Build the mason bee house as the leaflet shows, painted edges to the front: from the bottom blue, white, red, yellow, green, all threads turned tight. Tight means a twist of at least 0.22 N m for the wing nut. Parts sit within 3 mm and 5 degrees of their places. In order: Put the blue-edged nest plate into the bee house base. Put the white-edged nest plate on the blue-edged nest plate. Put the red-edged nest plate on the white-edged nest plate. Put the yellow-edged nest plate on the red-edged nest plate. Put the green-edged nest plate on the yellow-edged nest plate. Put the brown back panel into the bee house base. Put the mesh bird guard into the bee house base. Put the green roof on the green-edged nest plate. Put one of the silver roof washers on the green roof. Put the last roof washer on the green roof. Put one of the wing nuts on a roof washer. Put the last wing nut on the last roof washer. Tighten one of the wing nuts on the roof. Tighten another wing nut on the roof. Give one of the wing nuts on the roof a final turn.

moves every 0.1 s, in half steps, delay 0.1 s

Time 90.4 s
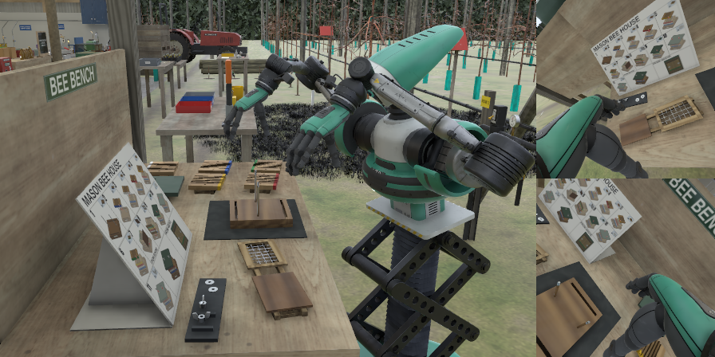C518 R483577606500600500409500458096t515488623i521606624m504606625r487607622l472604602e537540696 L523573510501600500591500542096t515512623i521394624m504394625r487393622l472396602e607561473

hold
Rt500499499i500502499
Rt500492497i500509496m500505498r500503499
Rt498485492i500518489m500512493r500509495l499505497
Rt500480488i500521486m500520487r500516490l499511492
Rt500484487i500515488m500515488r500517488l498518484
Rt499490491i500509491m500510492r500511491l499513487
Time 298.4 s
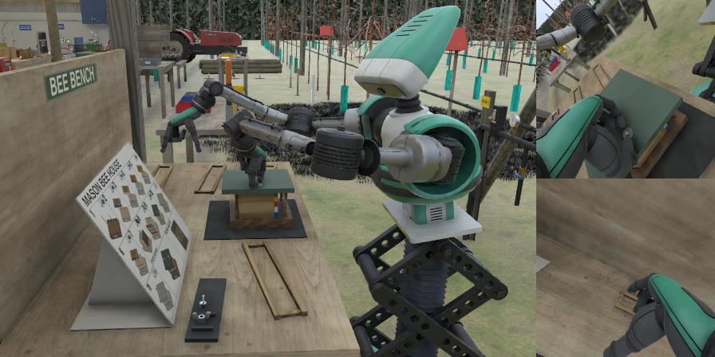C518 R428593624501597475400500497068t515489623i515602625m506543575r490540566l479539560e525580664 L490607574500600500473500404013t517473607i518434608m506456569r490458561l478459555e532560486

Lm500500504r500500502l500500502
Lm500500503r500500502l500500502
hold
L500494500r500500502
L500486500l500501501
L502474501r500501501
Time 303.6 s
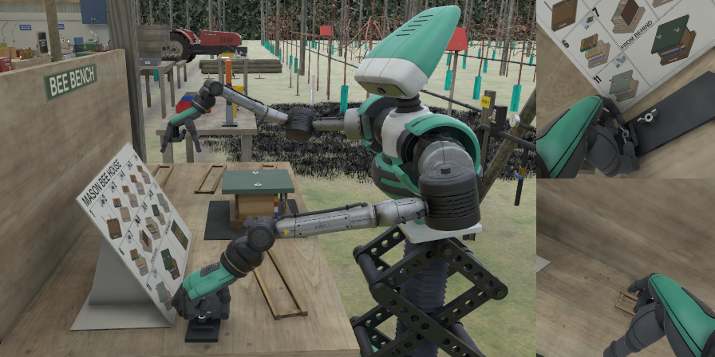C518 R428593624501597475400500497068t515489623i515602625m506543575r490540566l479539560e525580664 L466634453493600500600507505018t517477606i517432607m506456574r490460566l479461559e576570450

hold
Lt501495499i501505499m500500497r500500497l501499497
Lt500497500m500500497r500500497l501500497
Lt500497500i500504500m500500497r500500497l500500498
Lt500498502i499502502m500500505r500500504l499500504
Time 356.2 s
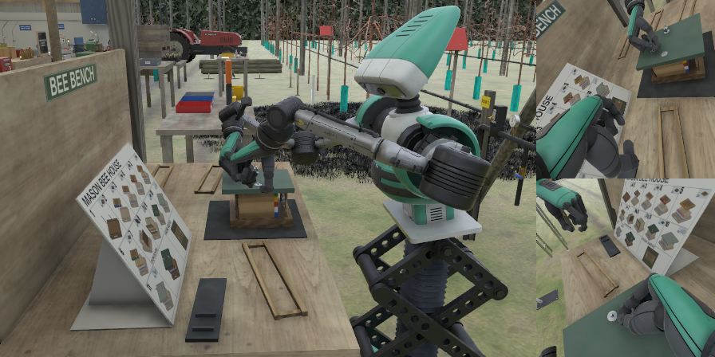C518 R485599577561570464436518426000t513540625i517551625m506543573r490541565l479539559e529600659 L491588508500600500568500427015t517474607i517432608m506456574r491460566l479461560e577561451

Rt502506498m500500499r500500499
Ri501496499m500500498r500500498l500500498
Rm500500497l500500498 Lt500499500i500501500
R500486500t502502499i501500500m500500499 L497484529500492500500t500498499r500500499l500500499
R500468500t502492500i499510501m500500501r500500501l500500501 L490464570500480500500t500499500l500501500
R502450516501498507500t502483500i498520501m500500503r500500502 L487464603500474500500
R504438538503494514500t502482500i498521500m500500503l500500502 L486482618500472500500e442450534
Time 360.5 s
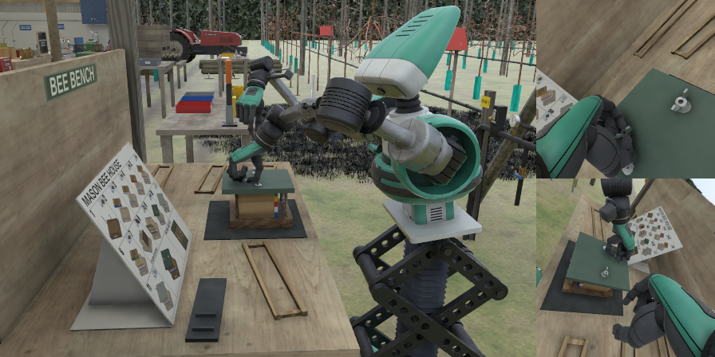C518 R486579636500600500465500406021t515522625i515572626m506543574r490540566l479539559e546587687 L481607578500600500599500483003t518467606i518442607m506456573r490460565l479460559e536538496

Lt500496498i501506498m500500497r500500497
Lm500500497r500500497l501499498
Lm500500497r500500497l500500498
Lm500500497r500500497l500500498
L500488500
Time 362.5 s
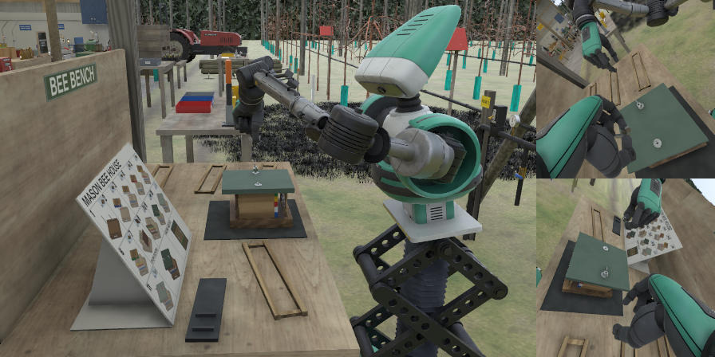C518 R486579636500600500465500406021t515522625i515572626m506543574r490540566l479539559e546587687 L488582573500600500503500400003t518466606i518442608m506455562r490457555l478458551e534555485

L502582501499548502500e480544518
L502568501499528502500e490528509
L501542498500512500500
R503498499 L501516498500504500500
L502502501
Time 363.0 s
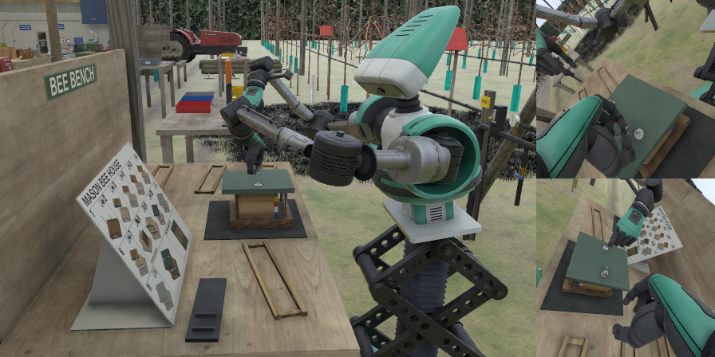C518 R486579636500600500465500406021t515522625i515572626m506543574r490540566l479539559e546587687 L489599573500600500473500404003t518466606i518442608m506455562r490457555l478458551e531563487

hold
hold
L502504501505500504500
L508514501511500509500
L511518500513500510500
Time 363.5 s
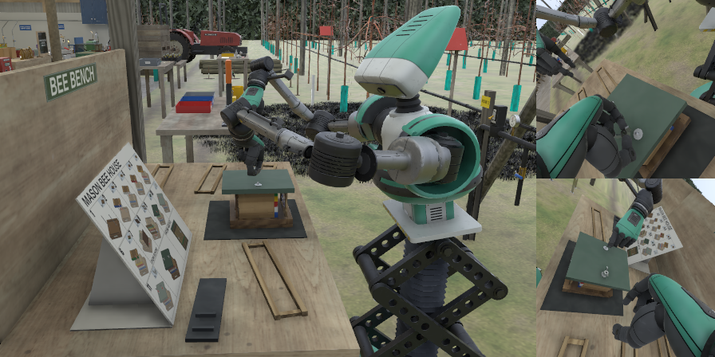C518 R486580636500600500465500406021t515522625i515572626m506543574r490540566l479539559e546587688 L489600573498600502472502404003t518466606i518442608m506455562r490457555l478458551e532564485

L508518501513498510500
L506512502510498508500
hold
hold
L500502500
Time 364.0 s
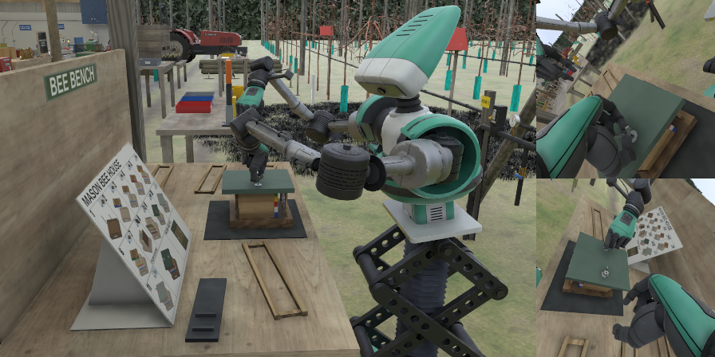C518 R486580636500600500465500406021t515522625i515572626m506543574r490540566l479539559e546587688 L490603574491599510473508404003t518466606i518442608m506455562r490457555l478458551e534567481

L501506498
L501508498
L500508500
L500504500
hold
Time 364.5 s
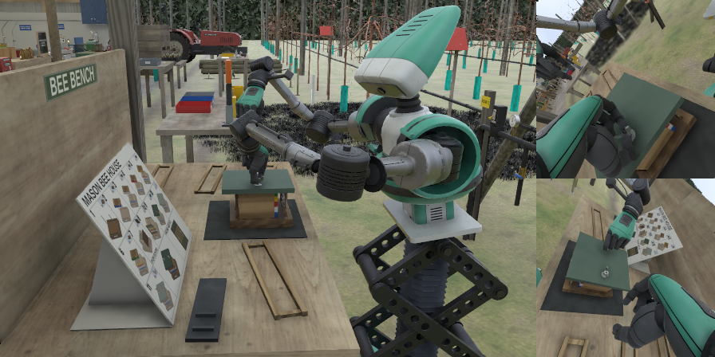C518 R486580636500600500465500406021t515522625i515572626m506543574r490540566l479539559e546587688 L490605574491599510473508404003t518466606i518442608m506455562r490457555l478458551e534568480

hold
L500502500
hold
L503502499
hold
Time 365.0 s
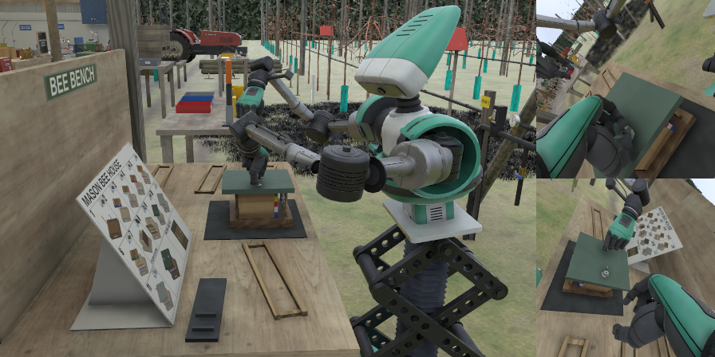C518 R486580636500600500465500406021t515522625i515572626m506543574r490540566l479539559e546587688 L490605574491599510473508404003t518466606i518442608m506455562r490457555l478458551e535568480

L500500500
hold
Lt500497499i501505497
Lt500499500i500502499
Lt500501500i500499500
Lt500502500
Lt500502500i500498500
Lt500503501i500498500
Lt500506501i499493499m500501502r500501501l500501501
Lt500504500m500501506r500501502l501503503
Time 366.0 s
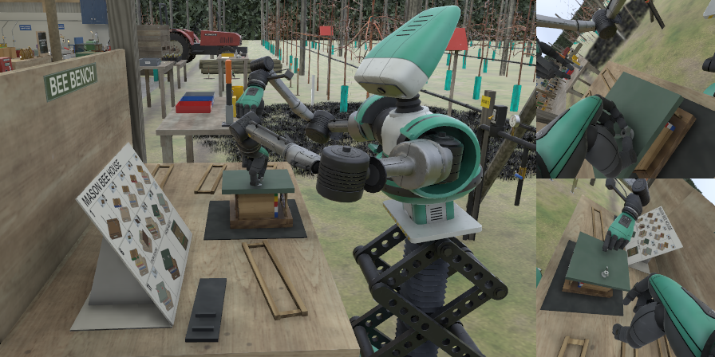C518 R486580636500600500465500406021t515522625i515572626m506543574r490540566l479539559e546587688 L490605574491599510473508404008t517470607i518439608m506455562r490457555l478458551e534568480

Lm500502507r500502506l500501504
Lm500501507r500501504l500501503
L502496501m500500506r500501506l500501506
L502484501r500501505l501501504
L501466498l501500504
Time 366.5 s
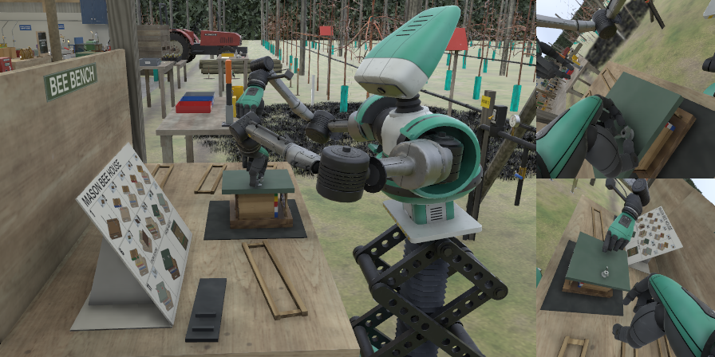C518 R486580636500600500465500406021t515522625i515572626m506543574r490540566l479539559e546587688 L491605574491599510473508404013t518473607i517433607m506457572r490459563l478461557e534568480

L501446498e501472503
L502438501m500500501r500500501
L502458501
hold
L500498500
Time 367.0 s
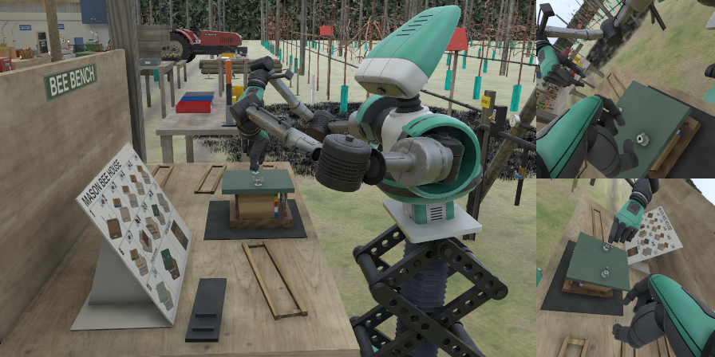C518 R486580636500600500465500406021t515522625i515572626m506543574r490540566l479539559e546587688 L491593574491599510473508404013t518473606i517433607m506457574r490460566l479461559e534563481

hold
Li500500501
Lt513493503i499493504m500498504r500500502
L500500500t535476500i497466509m498489532r500502515l500501506
Lt546458489i504442502m497446551r496477547l496493529
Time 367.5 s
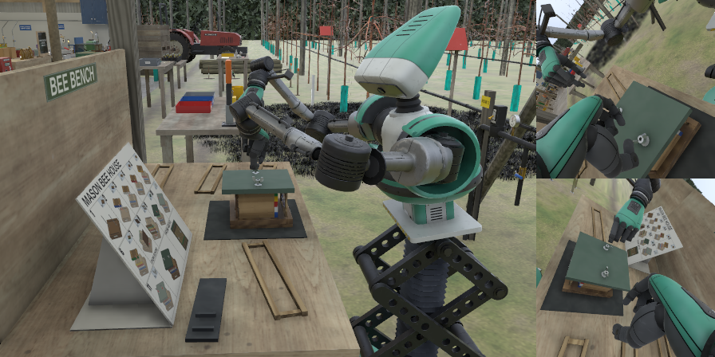C518 R486580636500600500465500406021t515522625i515572626m506543574r490540566l479539559e546587688 L491593574491599510473508404012t525470609i517429611m506456577r490460567l479461560e534563481

Lt535446474i507441489m498402528r492426548l487459544
Lt507446467i510459481m500403494r492396512l480423522
Lt490461474i507481486l482429498
Lt492482487i504495496m501489492r501473487l494466490
Lt496498499i498511511m500506505r501498498l499492494
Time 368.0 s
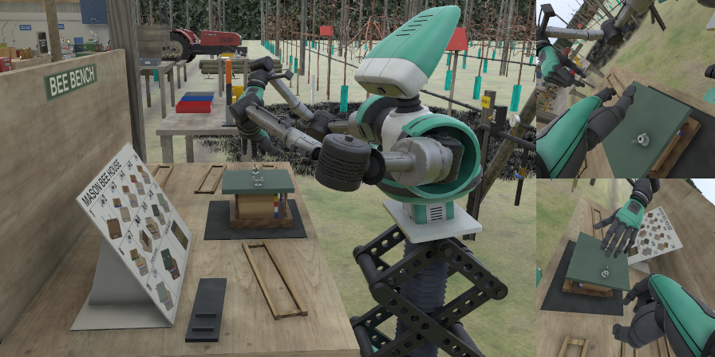C518 R486580636500600500465500406021t515522625i515572626m506543574r490540566l479539559e546587688 L490593574491599510473508404030t561399575i525359599m504349605r482360603l459387594e534563481

Lt498516510i491539526m499549520r501522513l501506504
Lt488530514i491570526m500590499r504571509l507536511
Lt476541509i495577513m502590467r507593475l516569492
Lt468541496i499551501m503554450r506570451l516564467
Li501523497m502516465r503527455l506537458
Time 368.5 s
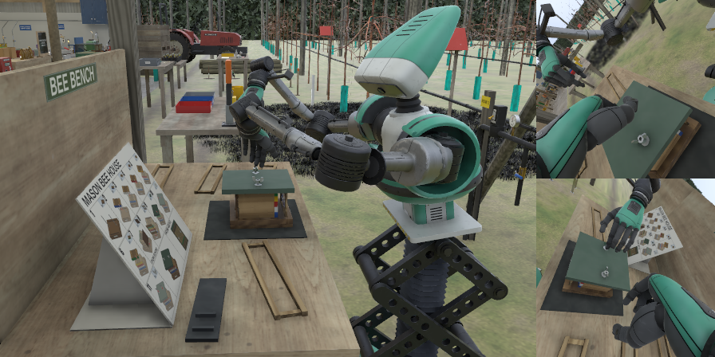C518 R486580636500600500465500406021t515522625i515572626m506543574r490540566l479539559e546587688 L490593574491599510473508404000t542432588i516436628m505449598r488449600l473441597e534563481

Lt487516496i500505499l505509475
Lt494505498i501504499r500500493l504500493
R500498500 L502498501t498502499i500503499l501500496
R502486501e498492495 L502486501t498502499i501503499e495524507
R504468500e499478491 L503468499i500502499e493540517
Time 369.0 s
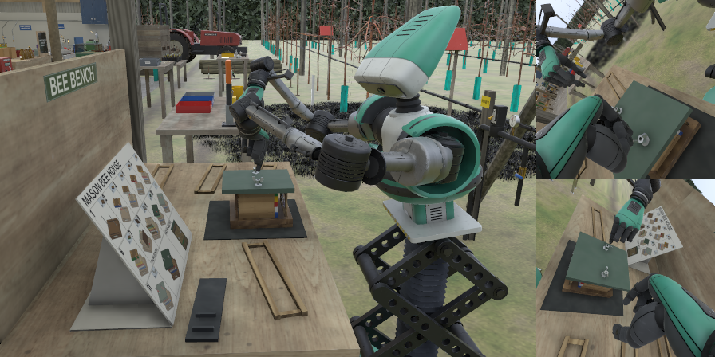C518 R486579636500600500465500406021t515522625i515572626m506543574r490540566l479539559e546587687 L491593574491599510473508404000t523455582i517450625m506456575r490460566l478462561e534565482

R504452500e499464487 L503454499499500502500t499501499e496534526
R503448499e498458484 L503448499t499500499e499522534
R502450501e500456485 L500450500500500500500e501510533
R500458500e503460488 L498460499i500498501e505498530
R496466498e504464491 L498468499i500498501e507498529
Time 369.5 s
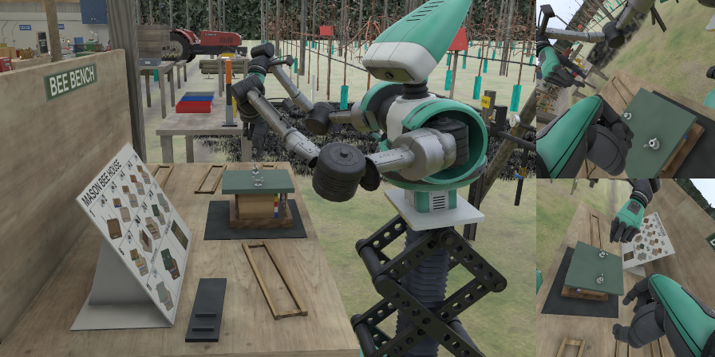C518 R487566636500600500465500406021t515522625i515572626m506543574r490540566l479539559e545576683 L491580574491599511473508404000t522456581i518454624m506456575r490460566l477462560e534569490

R496476500e508470492 L498478499e507500529
R497492501e505486493 Le504512526
L499500502501500498500
hold
R498498499
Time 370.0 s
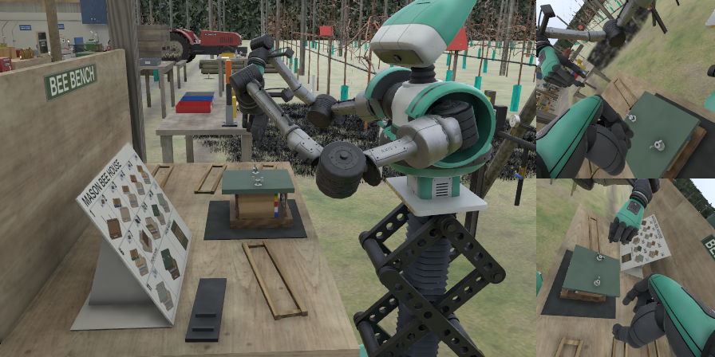C518 R486563636500600500465500406021t515522625i515572626m506543574r490540566l479539559e546572682 L491577574492599511472508404000t521456580i518452625m506456575r490460566l477462560e535571495

hold
hold
L503498499 B494504500
B485510499
B481513499
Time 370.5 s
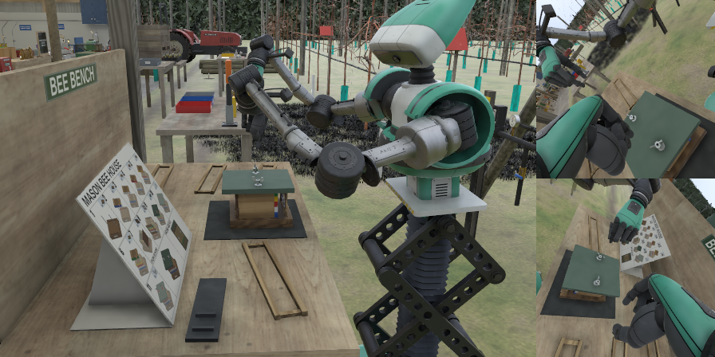C518 R487563635500600499465500406021t515522625i515572626m506543574r490540566l479539559e549572680 L491577573492599511473508404000t521456580i518452625m506456575r490460566l477462560e538571493

L511492494499500502500 B486509500
hold
L491504507
hold
hold
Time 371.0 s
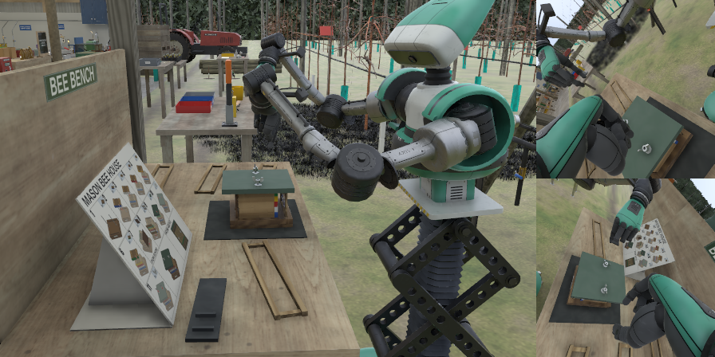C518 R493563632500600500465500407021t515522625i515572626m506543574r490540566l479539559e553572678 L497577570491599510472507404000t521456580i518452625m506456575r490460566l477462560e541571491

hold
hold
hold
hold
hold
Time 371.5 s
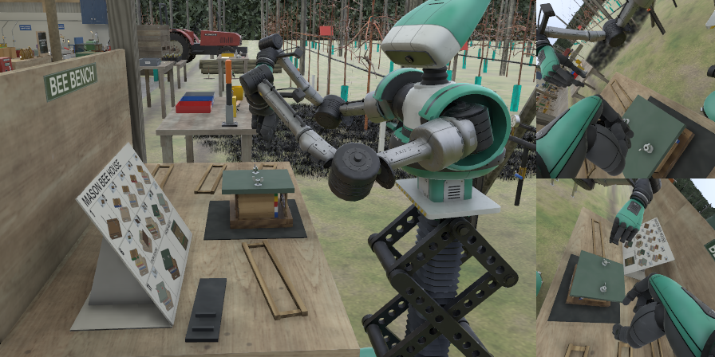C518 R493562632500600500465500406021t515522625i515572626m506543574r490540566l479539559e553572678 L497576570491599510472508404000t521456580i518452625m506456575r490460566l477462560e541571491

hold
R494532467e508504506 L484496497508476501500
R488564434e505518498 L465494496516452504500
R485580422e501532487 L454496496520442504500
R482580423 L453496498520442504500
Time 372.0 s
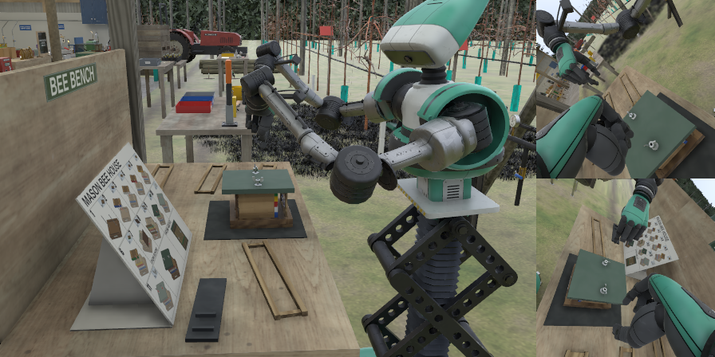C518 R491572623500600500465500406021t515522625i515572626m506543574r490540566l479539559e553576677 L492576570487598515495514401000t521456580i518452625m506456575r490460566l477462560e544573487

R483578432 L461498499519442506500
R487572443 L471504501518442508500
R494560463 L493518501516442509500
R498548484 L516530503514442512500
R502528496 L531534504514442514500
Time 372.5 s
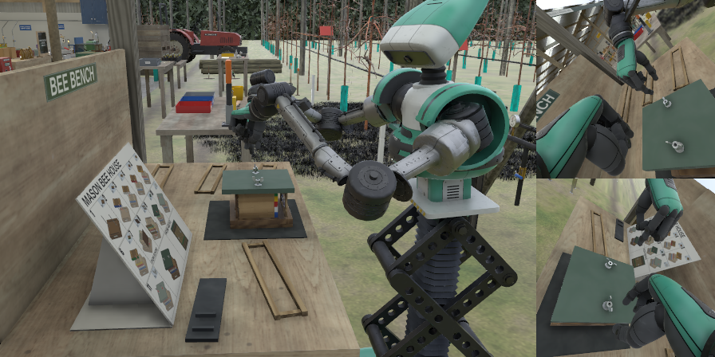C518 R487591609500600500465500406021t515522625i515572626m506543574r490540566l479539559e553584673 L484578570471594519545531416000t521456580i518452625m506456575r490460566l477462560e551580479

L538532507514444514500
L543526507511444515500
L545522506507442518500
L545520506505440519500
L545520506503440519500
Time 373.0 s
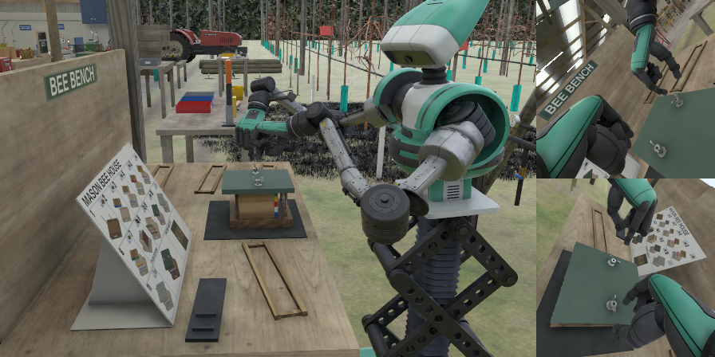C518 R488593609500600500465500406021t515522625i515572626m506543574r490540566l479539559e554584673 L494586571449586508574548452000t521456580i518452625m506456575r490460566l477462560e557593482

L545520506501440518500
L545522506499442517500
L539534505497448516500
L530546506499456513500
L518550503499474508500e523538538
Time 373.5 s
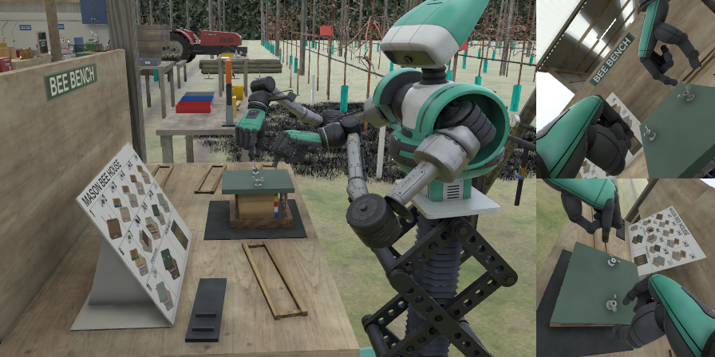C518 R488593609500600500465500406021t515522625i515572626m506543574r490540566l479539559e554584673 L505592572438577481579561493000t521456580i518452625m506456575r490460566l477462560e556602501

L506548500e535540515
L501530498e525524502
hold
hold
hold
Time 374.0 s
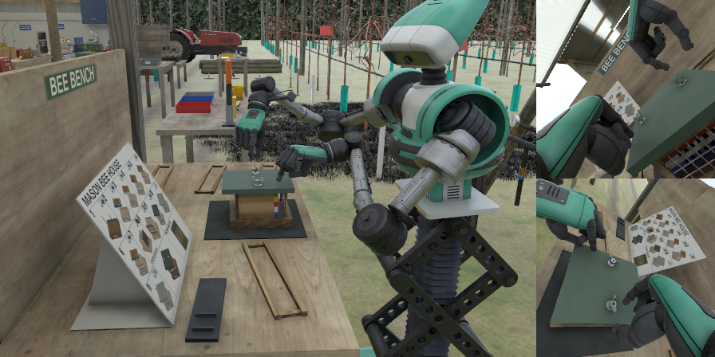C518 R488593609500600500465500406021t515522625i515572626m506543574r490540566l479539559e554584673 L507600572438575476577563499000t521456580i518452625m506456575r490460566l477462560e561608502

R500500500 L501508503498500499500
L503522508
L502528510498498499500
L502522505
L501516503
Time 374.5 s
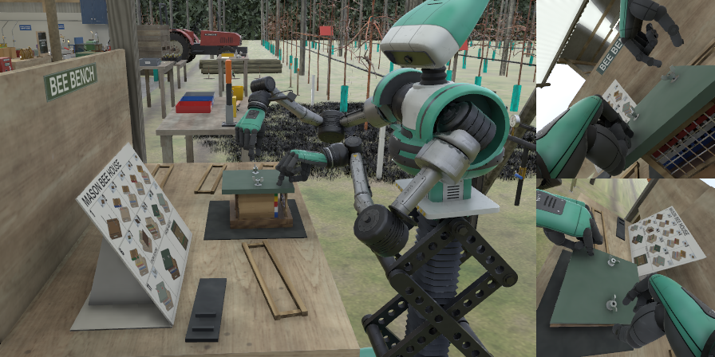C518 R488593609500600500465500406021t515522625i515572626m506543574r490540566l479539559e554584673 L507604573438575475577563499000t521456580i517450625m506456575r490460566l477462560e562609503

L498514499
Li500504499
L496514498
Li501505498
Li501506498
Li501505499
L496514498i501506498
